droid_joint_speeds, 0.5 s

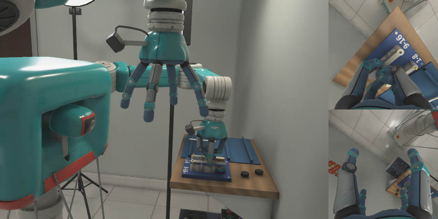R joints 117 56 -74 100 121 -98 -17, 405 -141 257, 0 0 -100, 0 100 0, 126, tips 0 -73 123, 72 0 123, 0 72 123, -72 0 123. L joints 85 52 -72 103 -87 89 -103, 456 174 41, -3 0 -100, -99 -14 3, 0, tips 0 -12 106, 10 0 123, 0 16 78, -11 0 122. Torso joints 342. Base. Camera 546 -604 355, -28 94 -21, 96 29 3

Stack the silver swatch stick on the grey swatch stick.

[0.00, 0.00, 0.00, 0.00, 0.00, 0.00, 0.00, 0.00, 0.000, 0.000, 0.000, 0.000, 0.000, 0.000, 0.000, 0.000, 0.000, 0.000, 0.000, 0.000, -0.03, -0.01, -0.02, 0.00, -0.03, -0.02, 0.00, 1.00, 0.000, 0.000, 0.000, 0.000, 0.000, 0.000, 0.000, 0.000, 0.000, 0.000, 0.000, 0.000, 0.000, 0.000, 0.000, 0.000]
